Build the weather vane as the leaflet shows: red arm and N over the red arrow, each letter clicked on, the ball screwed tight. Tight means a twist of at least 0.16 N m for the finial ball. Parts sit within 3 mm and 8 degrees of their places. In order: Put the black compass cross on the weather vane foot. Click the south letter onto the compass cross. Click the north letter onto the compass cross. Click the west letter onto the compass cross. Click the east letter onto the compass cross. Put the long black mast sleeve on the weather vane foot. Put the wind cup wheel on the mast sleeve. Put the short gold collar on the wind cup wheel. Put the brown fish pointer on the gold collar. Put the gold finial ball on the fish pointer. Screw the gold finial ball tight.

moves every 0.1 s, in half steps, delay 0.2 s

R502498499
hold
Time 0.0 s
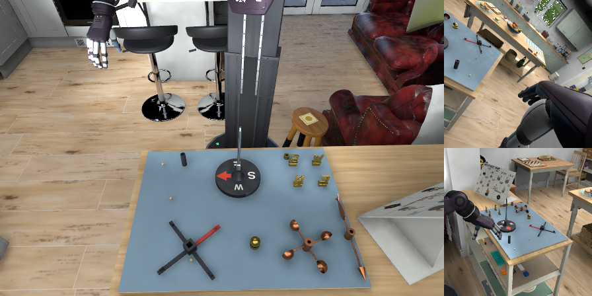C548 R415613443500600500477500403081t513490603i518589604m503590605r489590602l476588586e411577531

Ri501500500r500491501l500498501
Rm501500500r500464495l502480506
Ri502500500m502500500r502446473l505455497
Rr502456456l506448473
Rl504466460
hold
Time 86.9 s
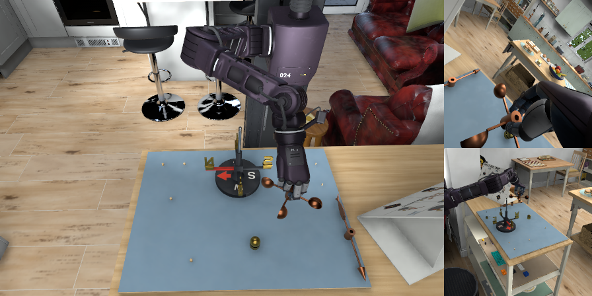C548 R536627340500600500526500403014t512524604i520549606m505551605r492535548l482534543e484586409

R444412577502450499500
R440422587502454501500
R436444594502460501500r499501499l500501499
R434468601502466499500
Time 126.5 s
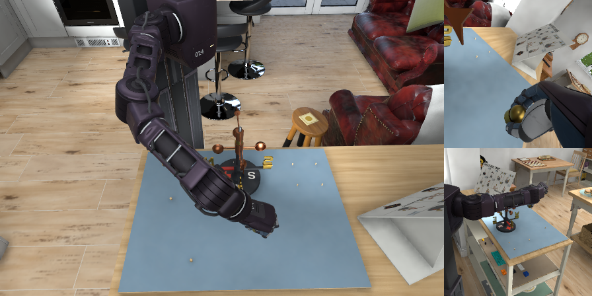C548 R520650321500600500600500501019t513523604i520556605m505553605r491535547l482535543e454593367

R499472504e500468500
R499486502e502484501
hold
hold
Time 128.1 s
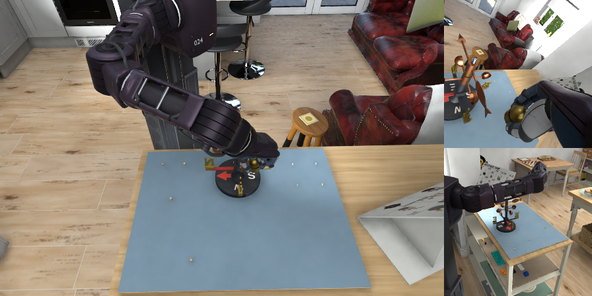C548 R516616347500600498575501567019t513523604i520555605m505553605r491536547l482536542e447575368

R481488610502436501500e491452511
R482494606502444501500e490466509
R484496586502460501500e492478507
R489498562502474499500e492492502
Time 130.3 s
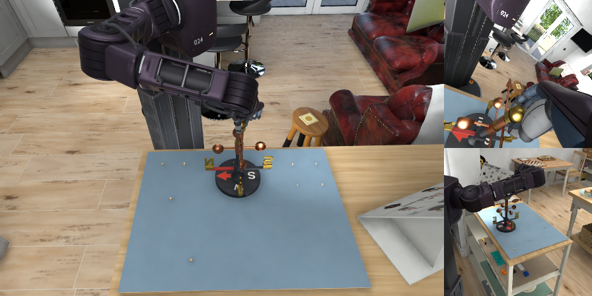C548 R512622374498600502533499594019t512523604i520555605m505553605r491536547l482536542e446569369

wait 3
R499498504
hold
hold
R499498504498510499500t503516495i498489496
R498498507495526497500t503517495m500494498
R497498505495562497500
R499498504498594499500e413524509
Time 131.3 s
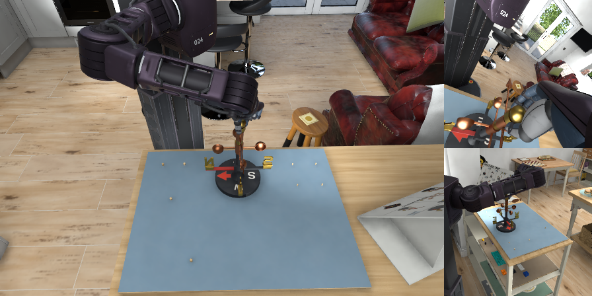C548 R511622374499600500540500591018t512523604i520555605m505553605r491536547l482536542e443569369

R499498504499612498500
R499498504500614500500
R499498504502610499500
R500498506501602498500
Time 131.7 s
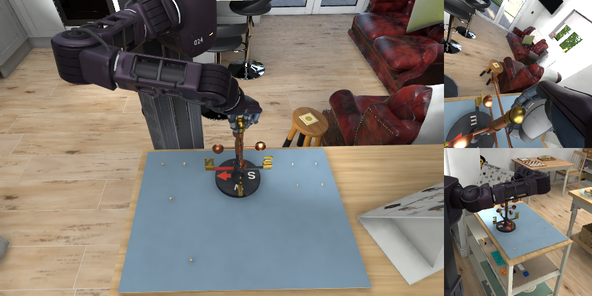C548 R511622374499600499586501551018t511523604i519554605m505553605r491536547l482536542e427572372

R500498506499600498500e476520505
R500498506500602500500
R502498506500606500500t507517495m500493497e526504490
R502498506498610501500
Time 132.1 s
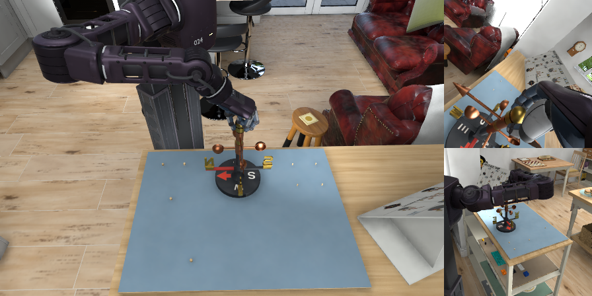C548 R511623374500600500598501481018t510523604i519554605m505554605r491536547l482536542e422574373

R502498506498616501500e581454486
R505500509500618500500e611402502
R505500509498616501500e630360530
R502498506496618501500e640358556
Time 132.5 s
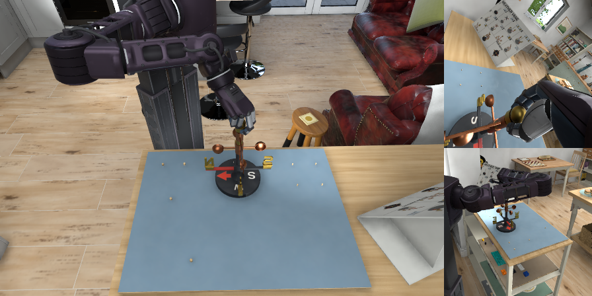C548 R511623374500600501556501417018t511523604i519555605m505554605r491536547l482536542e438564371

R501498504497620503500e636384570
R503496503499620502500e624420571
R503498503498600501500e593458551
R503498503498558501500
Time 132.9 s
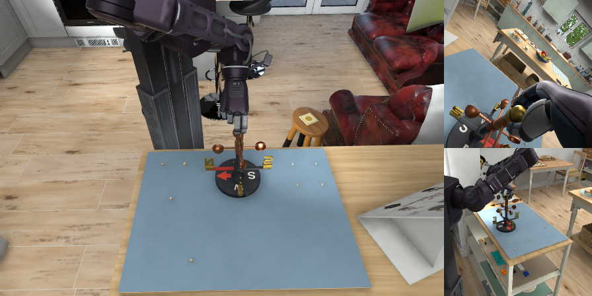C548 R511623374500600500477500403018t512524604i519556605m505554605r491536547l482536542e465541383

R503498503500520500500
hold
hold
R503498503498498501500t503510497i499493498m500496498
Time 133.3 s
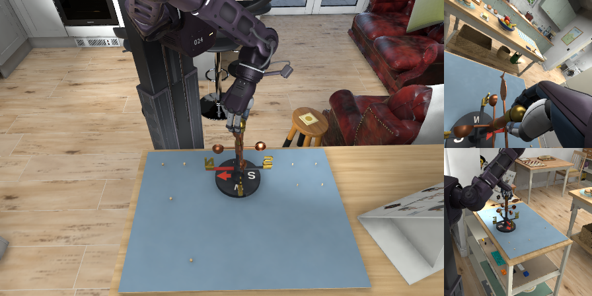C548 R511623374500600500444500417018t512524604i519556605m505554605r491536547l482536542e471539386

R501498504498488501500t500502500i500499500m500499500
R501498504500454500500t500498500i500502500m500502500
R501498502500416500500t500496500i500503500m500504500
R501498502500398500500t500494500i500505500m500506500r500499501l500499501e414516470
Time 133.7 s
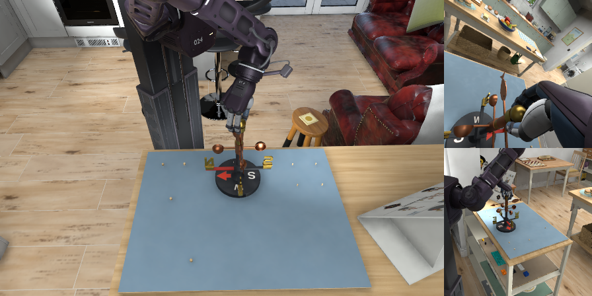C548 R511623375500600500455500411021t513523604i520558605m504555605r491536547l482536542e468539386

R501498504500394500500t500494500i500505500m501507500l501497502e397536462
R501500504500394500500t500496500i500502500r500498505l501498504e380558457
R501500504500392500500m501502500r500499504l501499505e369592454
R501500502500392500500l500500504e369618460
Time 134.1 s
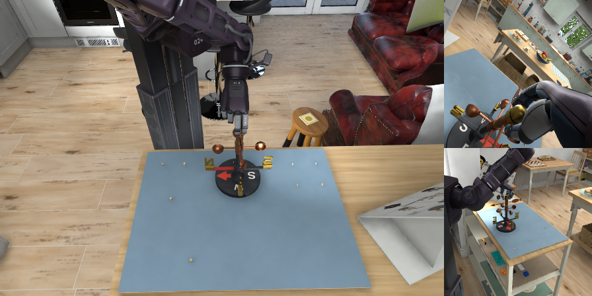C548 R511622375500600500518500402032t513518604i520563605m505562605r491535548l482534544e448545379

R500500500499394498500m500499500r500500504l500500503e382626475
R500500500499394498500r500499504l500499502e405614491
R498500501500394500500r500499503l500500501e435586501
R500500500500394500500l500500501
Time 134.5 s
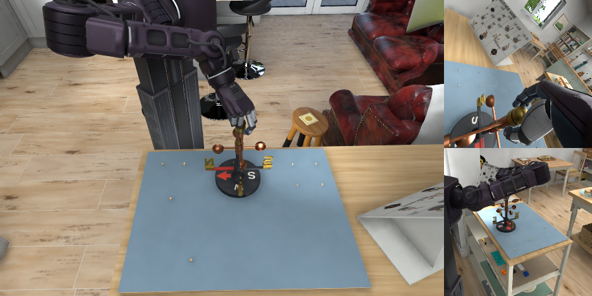C548 R511622375500600500581500441033t512517604i520562605m505562605r492534553l482533549e426568373

R502498499502396499500e493526498
R502498501502396499500
R502500501502396499500
R502500501499392498500
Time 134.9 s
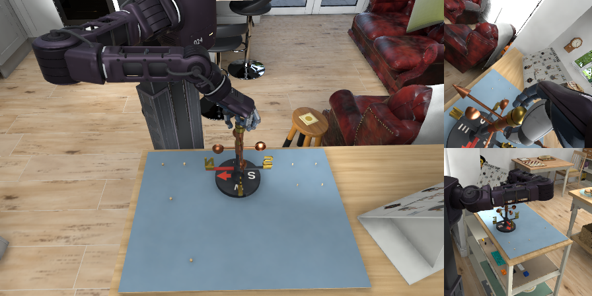C548 R511622375499600500599501511033t512517604i520562605m505562605r492533555l482533550e423575373

R502500501500390500500
R503500503500392500500e583492483
R503498503500396500500e586484489
R501498504500428500500
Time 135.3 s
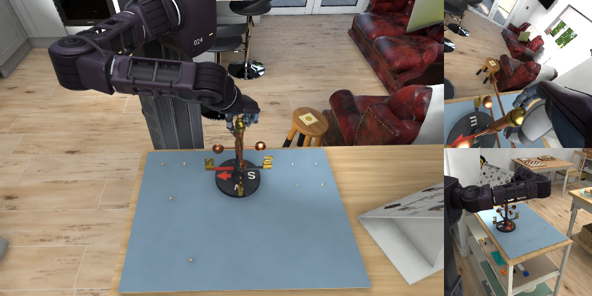C548 R511622374500600500557500582033t512517604i520562605m505562605r492533555l482533550e436574369

hold
hold
hold
hold
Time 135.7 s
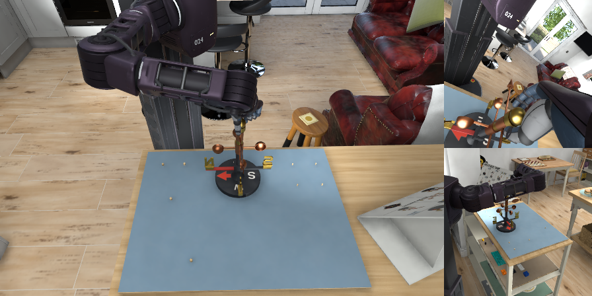C548 R511622375500600500529500596033t512517604i520562605m505562605r492533555l482533550e444573369

R501500504500500500500
Rt500504500i500496500m500496500
R501498502i500495500m500495500
Rt500504500i500495500
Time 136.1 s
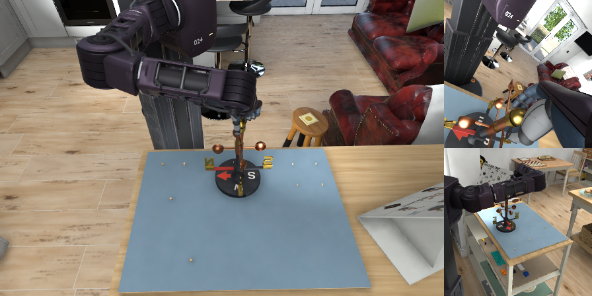C548 R511622375500600500529500596033t512517604i520562605m505562605r492533555l482533550e444573369

Rt500504500i500495500m500495500
Ri500495500m500495500
Rt500499500i500495500
Rt500501500i500499500m500499500
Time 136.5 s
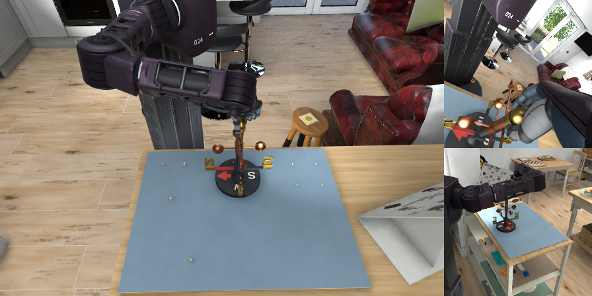C548 R511622374500600500529500596022t513520604i520555605m505556605r492533555l482533550e444573369

Rt501508499i500498499m500497499
Rt501516496i499495498m500494497r500500498l501500498
Rt502521493i499492497m499492496
R501500504500504500500t502519494i499492497m499491496r500500497
